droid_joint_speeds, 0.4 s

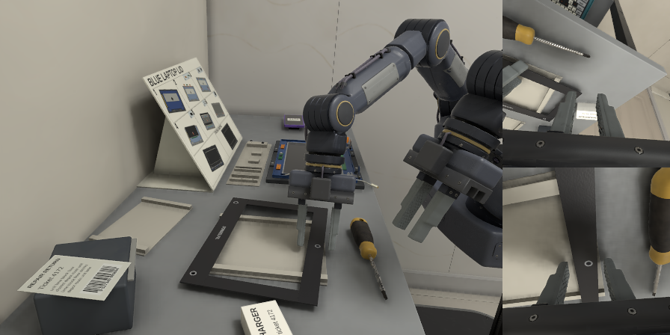R joints -53 78 -13 48 14 54 -43, 459 321 25, 3 34 -94, -100 9 0, 43. L joints 50 -11 15 128 -16 24 -2, 338 421 124, 43 19 -88, -42 91 0, 25. Torso joints 435. Base. Camera 496 910 396, 13 -92 -37, -99 -14 1

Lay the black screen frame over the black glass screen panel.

[0.00, 0.01, 0.00, -0.02, 0.00, 0.01, 0.00, 0.80, 0.00, 0.00, 0.00, 0.00, 0.00, 0.00, 0.00, 0.77, 0.000, 0.000, 0.000, 0.000]
